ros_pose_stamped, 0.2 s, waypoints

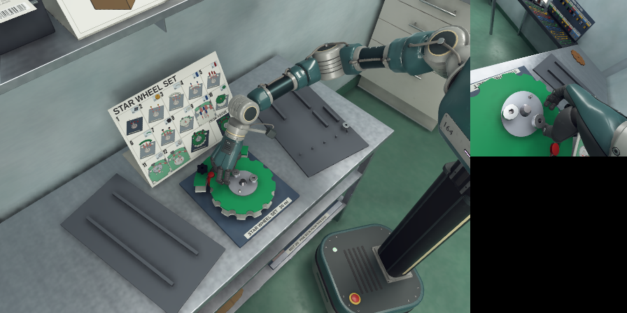R 593 -211 869, 1 -1 -100, 67 74 0, 32, tips 9 25 123, 24 72 125, 7 73 125, -10 40 66, -21 39 60. Base. Camera 719 400 1812, -14 -58 -80, -98 22 1
pose: {position: {x: 0.5927, y: -0.2106, z: 0.8688}, orientation: {x: 0.360, y: 0.933, z: -0.002, w: 0.006}}
gripper: {position: 0.0325}
thumb: {thumb_x: 0.0090, thumb_y: 0.0248, thumb_z: 0.1233}
index: {index_x: 0.0240, index_y: 0.0720, index_z: 0.1252}
middle: {middle_x: 0.0066, middle_y: 0.0725, middle_z: 0.1252}
ring: {ring_x: -0.0097, ring_y: 0.0399, ring_z: 0.0658}
little: {little_x: -0.0211, little_y: 0.0394, little_z: 0.0596}
base: {forward: 0.0000, left: 0.0000, turn_left: 0.000}

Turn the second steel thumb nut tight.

pose: {position: {x: 0.5803, y: -0.2051, z: 0.8680}, orientation: {x: 0.360, y: 0.933, z: -0.004, w: 0.002}}
gripper: {position: 0.0390}
thumb: {thumb_x: 0.0150, thumb_y: 0.0181, thumb_z: 0.1243}
middle: {middle_x: 0.0066, middle_y: 0.0726, middle_z: 0.1251}
ring: {ring_x: -0.0097, ring_y: 0.0399, ring_z: 0.0657}
little: {little_x: -0.0218, little_y: 0.0395, little_z: 0.0591}
base: {forward: -0.0001, left: -0.0001, turn_left: -0.001}
